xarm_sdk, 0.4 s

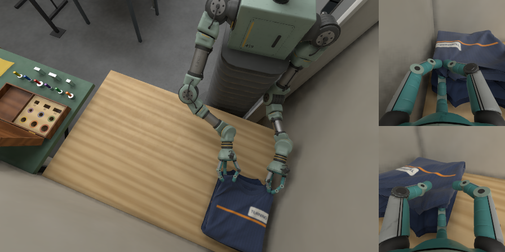R 662 20 928, 96 21 -19, 9 -86 -50, 47, tips 0 -31 147, 27 16 146, -27 15 146. L 668 245 918, 97 -12 -20, 0 -87 49, 5, tips 0 11 146, 8 -3 146, -10 -5 146. Base. Camera 744 -195 1822, -33 -4 -94, -23 97 4
right.set_servo_cartesian([661.8, 19.6, 927.9, -110.9, -57.8, -59.6])
right.set_gripper_position(280)
right.move_thumb(0.0, -31.3, 146.5)
right.move_index(27.4, 15.9, 146.0)
right.move_middle(-27.1, 15.4, 146.3)
left.set_servo_cartesian([667.9, 245.5, 917.6, 112.4, -57.7, 63.8])
left.set_gripper_position(30)
left.move_thumb(0.0, 11.5, 145.7)
left.move_index(8.2, -3.0, 146.1)
left.move_middle(-9.9, -5.5, 146.4)
base.move(0.0, 0.0, 0.0)

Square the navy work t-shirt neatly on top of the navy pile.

right.set_servo_cartesian([661.7, 19.9, 928.0, -110.9, -57.8, -59.6])
right.set_gripper_position(279)
right.move_thumb(0.0, -31.4, 146.4)
right.move_index(27.8, 15.9, 146.1)
right.move_middle(-26.6, 15.4, 146.3)
left.set_servo_cartesian([669.5, 245.6, 928.3, 112.4, -57.8, 63.8])
left.set_gripper_position(259)
left.move_thumb(0.0, 30.4, 147.2)
left.move_index(26.1, -14.7, 146.7)
left.move_middle(-25.6, -14.5, 146.2)
base.move(-0.1, 0.0, 0.0)
